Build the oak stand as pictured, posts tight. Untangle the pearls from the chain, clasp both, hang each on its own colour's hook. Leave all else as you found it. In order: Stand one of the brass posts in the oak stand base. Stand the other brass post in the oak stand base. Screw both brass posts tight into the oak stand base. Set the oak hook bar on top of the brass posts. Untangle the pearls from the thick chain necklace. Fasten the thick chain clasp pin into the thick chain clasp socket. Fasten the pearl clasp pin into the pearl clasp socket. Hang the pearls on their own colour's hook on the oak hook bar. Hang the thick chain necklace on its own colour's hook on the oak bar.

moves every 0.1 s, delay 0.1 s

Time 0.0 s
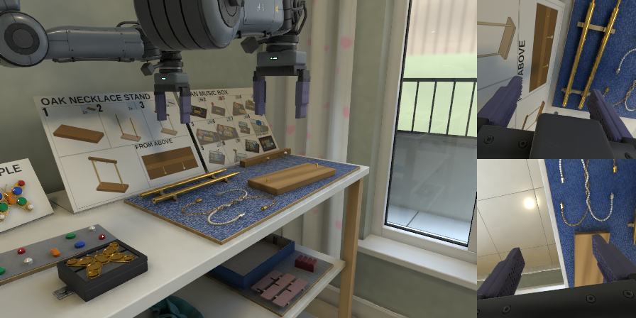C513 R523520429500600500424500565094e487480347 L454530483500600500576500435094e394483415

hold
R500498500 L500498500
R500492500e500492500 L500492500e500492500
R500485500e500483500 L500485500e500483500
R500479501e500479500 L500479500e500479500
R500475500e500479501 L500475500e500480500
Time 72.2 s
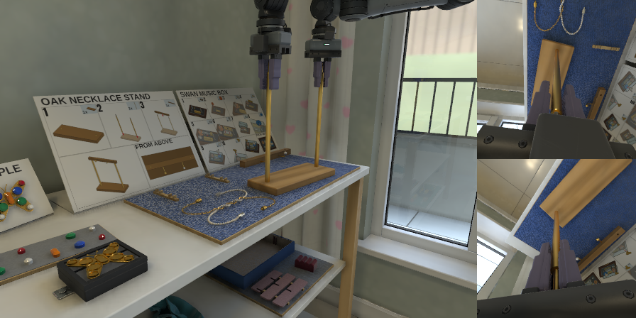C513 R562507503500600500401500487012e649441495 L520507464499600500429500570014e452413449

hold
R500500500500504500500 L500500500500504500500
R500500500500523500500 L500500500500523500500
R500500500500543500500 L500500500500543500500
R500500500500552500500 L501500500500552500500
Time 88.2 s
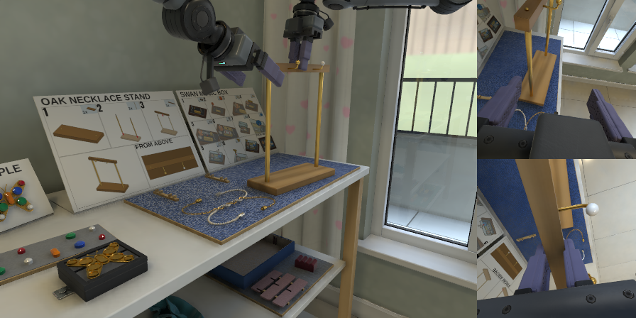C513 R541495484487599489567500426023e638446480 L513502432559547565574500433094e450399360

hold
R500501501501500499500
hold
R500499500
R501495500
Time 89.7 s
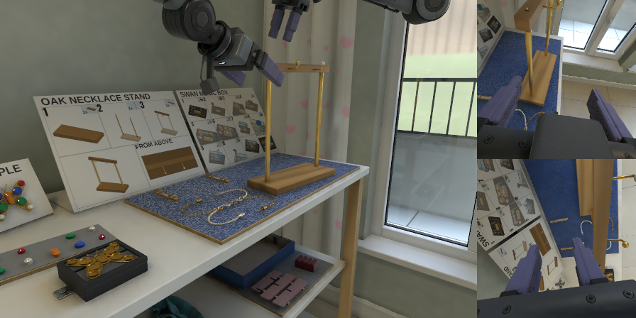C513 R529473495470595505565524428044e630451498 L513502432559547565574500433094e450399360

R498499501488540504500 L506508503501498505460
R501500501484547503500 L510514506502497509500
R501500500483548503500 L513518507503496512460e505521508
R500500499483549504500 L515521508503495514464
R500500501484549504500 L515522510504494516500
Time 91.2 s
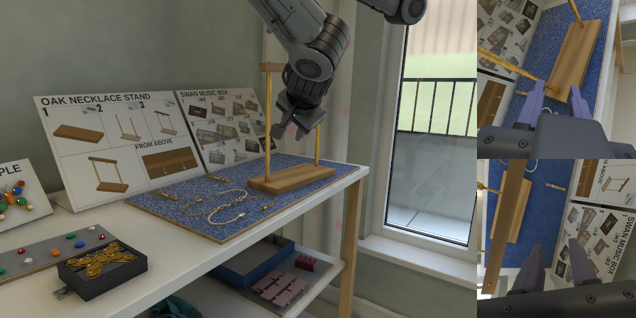C513 R527471496468594507413468537034e626449518 L534532445500555584565564458034e485441370

R500500500484549503500 L511513506502496510500
R499500500485545503500 L506508504501497507500
R499500500490528502500 L502504501
L501501500500500501500
R500500500
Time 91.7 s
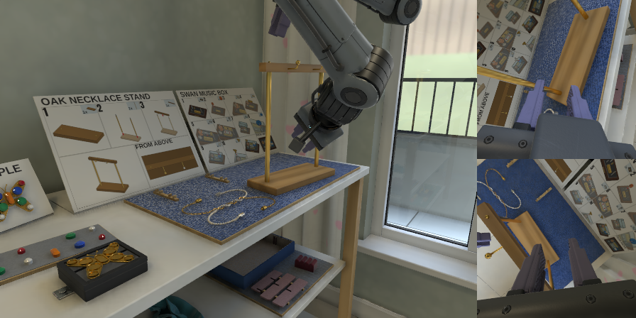C513 R527471496468595506470483594034e624448522 L539538447486550585556575465034e502448374

hold
hold
B503504507
B509511519
B515519532
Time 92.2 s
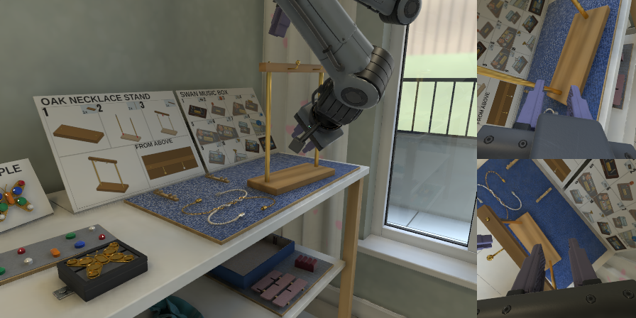C513 R527471495468595506470484594034e623448523 L539538447485550585556575465034e502448374

B521526544
L499500499 B525532555
B529537563
B531540568
B532542572
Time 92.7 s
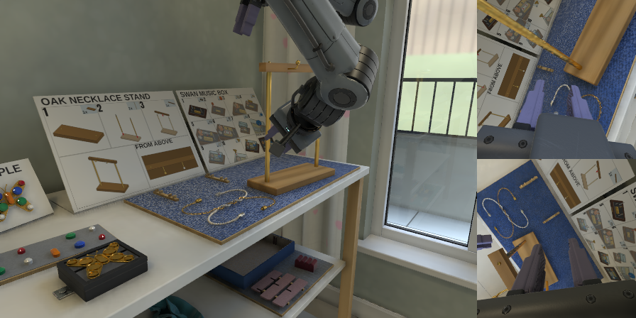C513 R499471485468595500453484587034e589448529 L519538439470550581561575476034e497448360

B532543573
B532542571
B530539567
B527535560
B523530551
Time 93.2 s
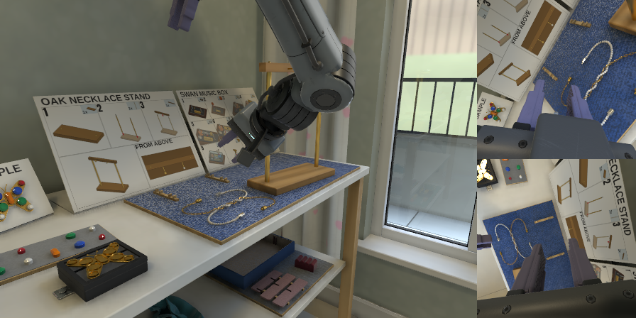C513 R461471459469595492431484571034e536448526 L493538421449550570565576493034e493448339

B518523541
B513516529
B507509516
hold
hold
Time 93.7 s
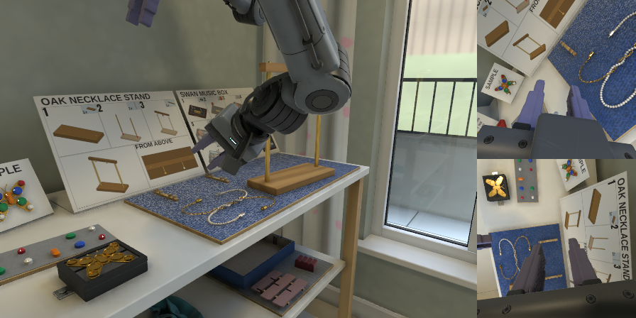C513 R445471442470595487422484560034e510448519 L483538409440550562566576502034e494448328

hold
hold
hold
hold
R503507498500499499500 L503501500498501499500
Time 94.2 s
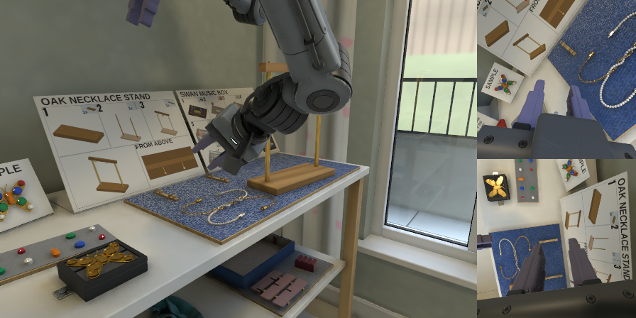C513 R446471442470595487422484560034e511448519 L483538409440550562566575502034e495448328

R506516496501498499500 L508501499495502497500
R511527494502497498500 L514502498491504494500
R514537493502496497500 L519504497488506493500
R517543490502495496500 L522504497487506492500
R518545489502494496500e503502495 L524503497486506491500
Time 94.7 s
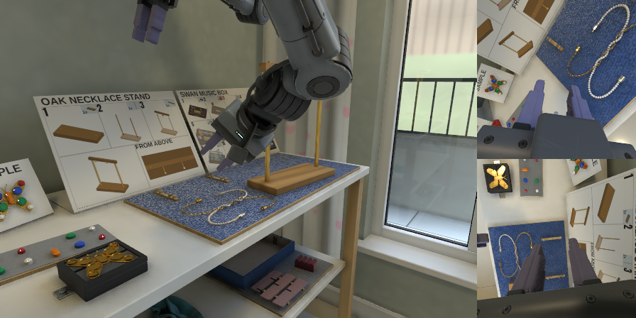C513 R450483440474596488419485557034e513448520 L489539408448562558571570489034e492446324

R517546490503494496500e502504491 L523503496485507491500
R517546491503495496500e510505485 L523503496485507491500
R518545490502495496500 L524503496486507491500
R518545490503495496500 L525503496486507491500
R518545490503494496500 L524503496485506491500
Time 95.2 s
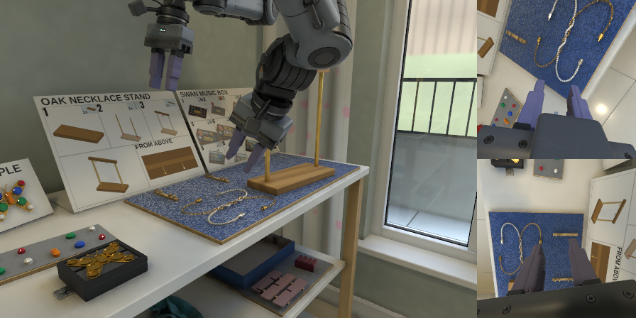C513 R460509434483598491412489547034e519450513 L502541406467584543578550462034e491445321

R517545490502494496500 L523502496485506491500e500503506
R518545491502495496500 L524502496486507491500
R517545490503495496500 L523502495486507491500
R517545490503495496500e498505480 L523502495485506491500
R517545490502495496500 L522502497485506491500
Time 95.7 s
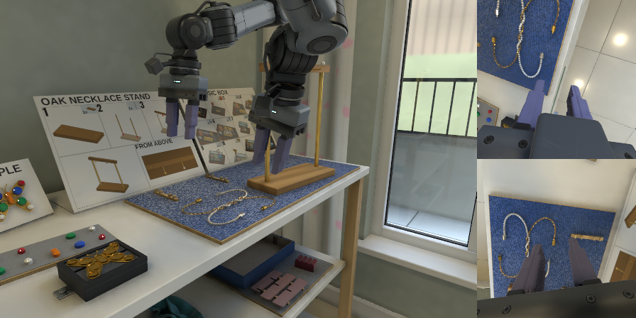C513 R470535428492600495407494537034e524452500 L515542403486597520578523442034e492446324

R517544492502494496500 L517505504488505492500
R518542493502494496500 L510509512491504494500
R516534503502496497500 L500516526494503496500
R515523515502497498500e500500502 L493521538
R514511531e508497520 L489523544
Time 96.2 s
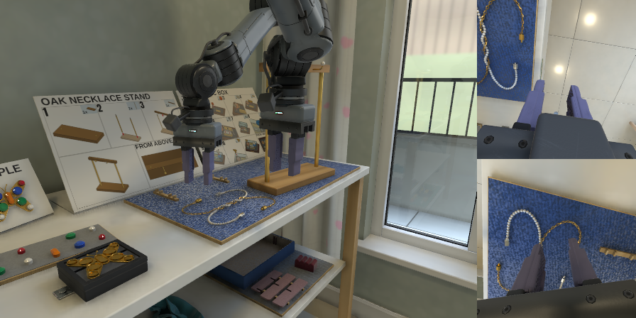C513 R479558425499600499404500527034e522454488 L523547408500600500574500432034e497451335

R512501541e517493531 L488525542
R512496546e521489534 L490526536
R511497545e519488532 L493526526
R509503536 L496521514
R506509526 L498514505
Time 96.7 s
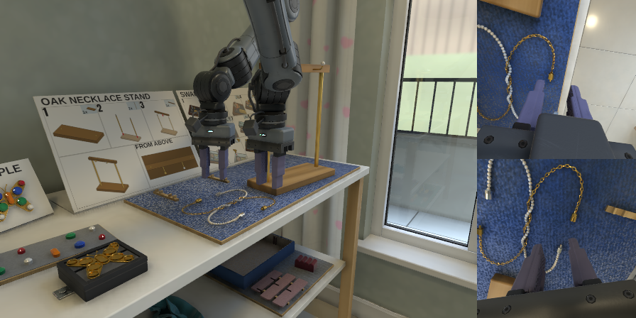C513 R486560447500600500403500526034e531450503 L517561429500600500574500432034e502454358

R503511513e507498498 L499507499
R502511505e505501491
hold
R500502500 L500500500
hold
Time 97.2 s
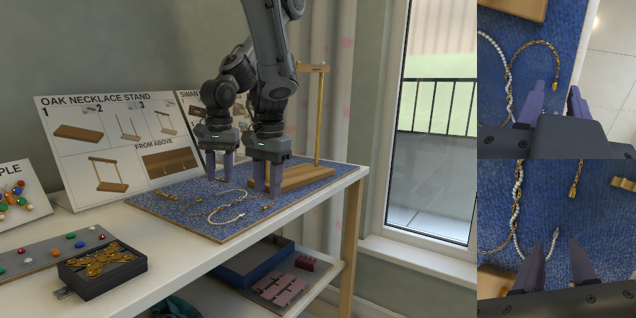C513 R488565454500600500403500526034e534449504 L517565430500600500574500432034e502454361

hold
R500502499500500499500 L500503500
R500506500499501498500 L500506500500501500500
R500510500499502496500 L500510500500502500500
R501513499499502495500 L500514501500503500500
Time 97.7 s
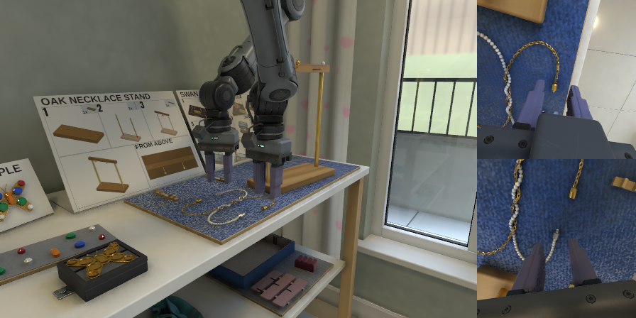C513 R488566454502600500404502526034e533450502 L517566430500600500573500432034e502454362

R500515499498503495500 L500515500499503500500
R500514501498503496500 L500514501500503500500
R500510501499502497500 L500512501
R500507499499501497500 L500508499500501500500
R501504499
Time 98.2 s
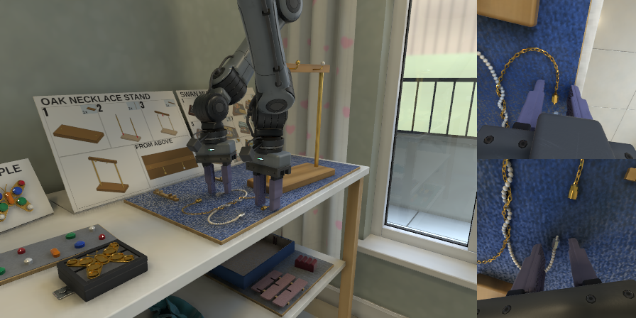C513 R488573454510599497405510531034e530452496 L517574430500600500570500428034e502454370

L501501500500501500500
hold
R501502500500500500466 L501501500500500500466
hold
hold
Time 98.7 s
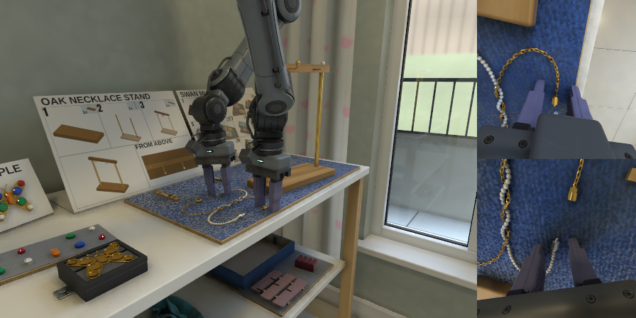C513 R488574454511599497406511531034e529452495 L517575430500600500569500428034e502454371

hold
hold
hold
hold
hold
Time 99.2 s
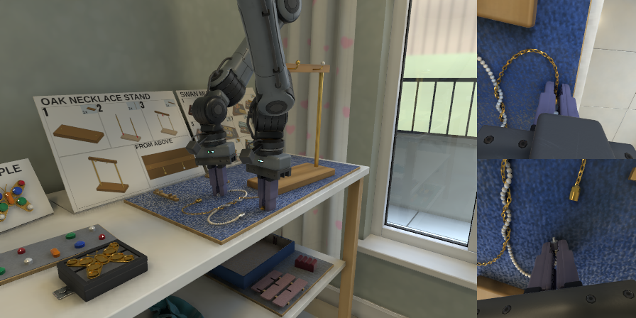C513 R489574453511599496406512531009e529452495 L517575430500600500569500428009e502454371

hold
hold
R500495501 L500496500
R499487501 L499490499
R500476500499499502500e513493515 L497481496502499499500
R498466500498497504500e517489523 L493473492504497498500
